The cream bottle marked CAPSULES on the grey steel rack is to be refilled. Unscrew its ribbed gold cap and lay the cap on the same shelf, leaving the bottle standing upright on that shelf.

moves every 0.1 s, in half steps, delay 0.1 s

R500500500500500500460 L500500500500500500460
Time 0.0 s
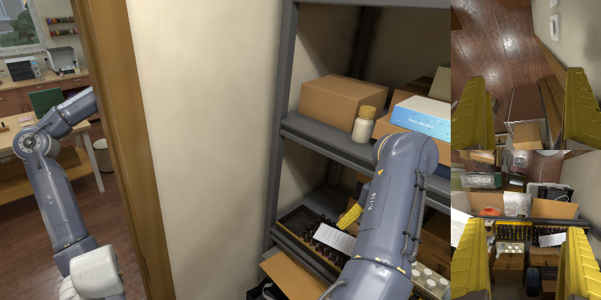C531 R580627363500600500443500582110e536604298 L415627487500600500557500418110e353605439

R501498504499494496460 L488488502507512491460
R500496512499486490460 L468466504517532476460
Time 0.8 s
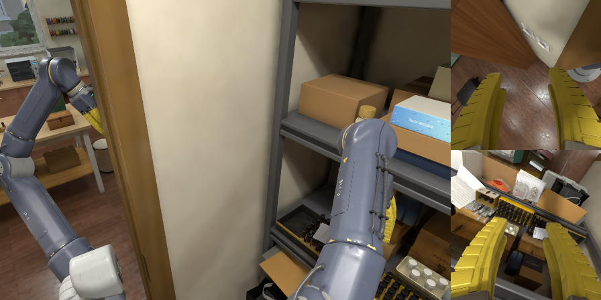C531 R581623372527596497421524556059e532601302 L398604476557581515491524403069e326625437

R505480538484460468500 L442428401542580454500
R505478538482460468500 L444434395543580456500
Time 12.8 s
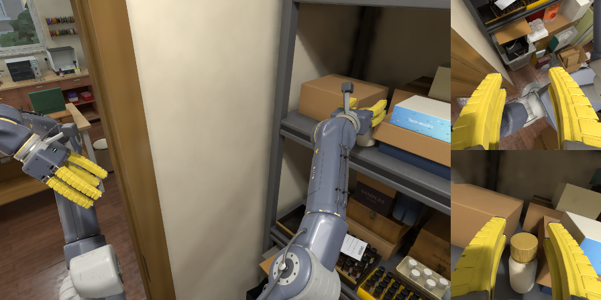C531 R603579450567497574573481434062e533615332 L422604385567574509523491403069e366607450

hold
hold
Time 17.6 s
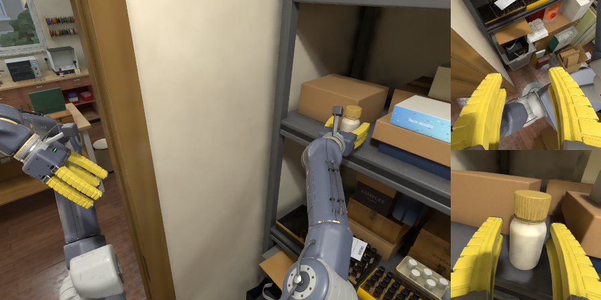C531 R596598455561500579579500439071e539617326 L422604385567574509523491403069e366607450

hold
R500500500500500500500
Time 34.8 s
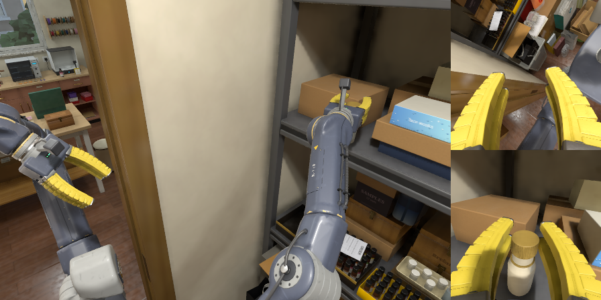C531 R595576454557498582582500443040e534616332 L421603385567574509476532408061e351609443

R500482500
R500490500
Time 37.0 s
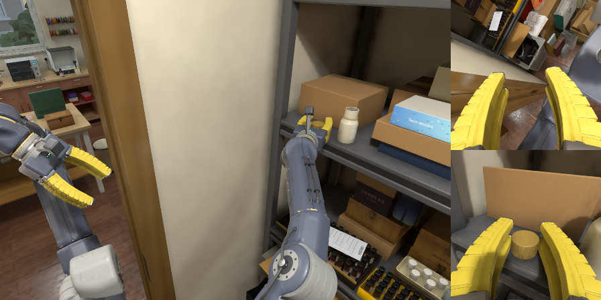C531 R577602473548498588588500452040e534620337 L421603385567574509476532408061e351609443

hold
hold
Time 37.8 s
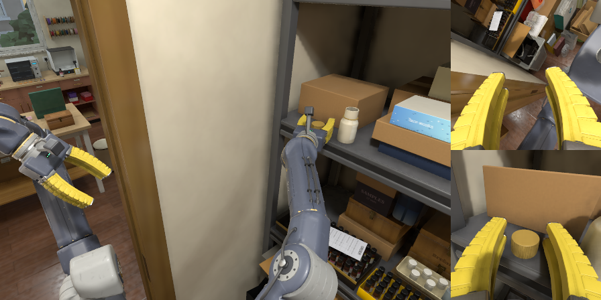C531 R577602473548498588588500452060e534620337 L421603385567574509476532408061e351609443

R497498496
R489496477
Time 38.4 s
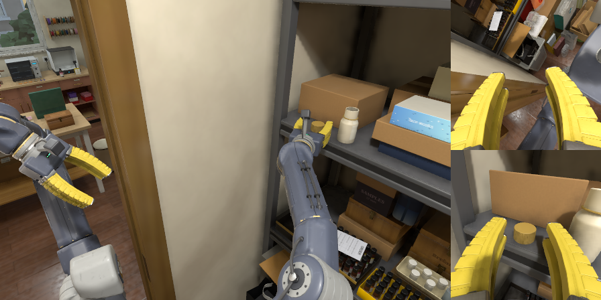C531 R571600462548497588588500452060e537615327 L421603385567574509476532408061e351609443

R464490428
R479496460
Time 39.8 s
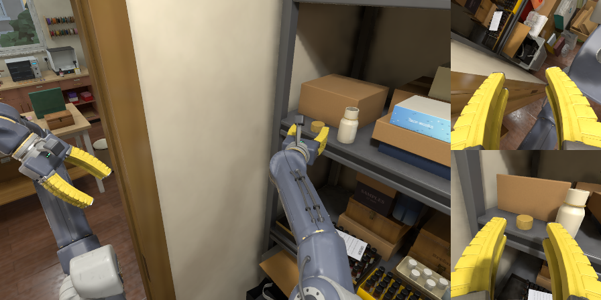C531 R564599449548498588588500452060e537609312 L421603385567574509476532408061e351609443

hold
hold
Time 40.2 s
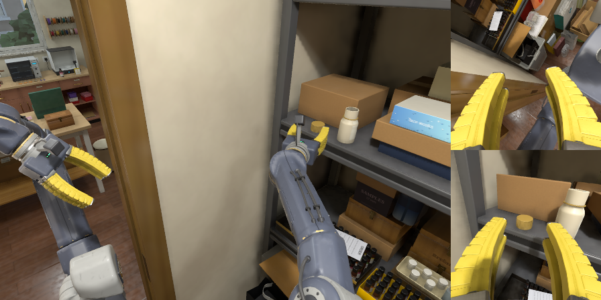C531 R564599449548498588588500452060e537609312 L421603385567574509476532408061e351609443

done
